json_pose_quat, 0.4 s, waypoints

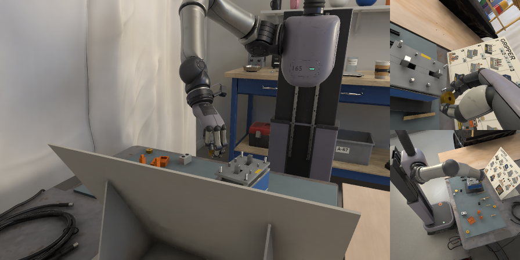R 534 -136 896, 0 0 -100, 65 76 0, 18, tips 13 23 104, 20 54 105, 5 52 106, -8 36 47. Base. Camera 1099 101 1146, -85 -43 -31, -45 89 0
{"arm": {"position": [0.534, -0.136, 0.896], "rotation": [0.001, -0.345, -0.938, 0.002], "gripper": 0.018, "thumb": [0.013, 0.023, 0.104], "index": [0.020, 0.054, 0.105], "middle": [0.005, 0.052, 0.106], "ring": [-0.008, 0.036, 0.047]}, "base": [0.000, 0.000, 0.000]}

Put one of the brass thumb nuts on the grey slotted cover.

{"arm": {"position": [0.556, -0.060, 0.904], "rotation": [0.001, 0.007, -1.000, 0.000], "gripper": 0.004, "thumb": [0.015, 0.041, 0.099], "index": [0.019, 0.045, 0.102], "middle": [0.005, 0.043, 0.102], "ring": [-0.008, 0.035, 0.048]}}
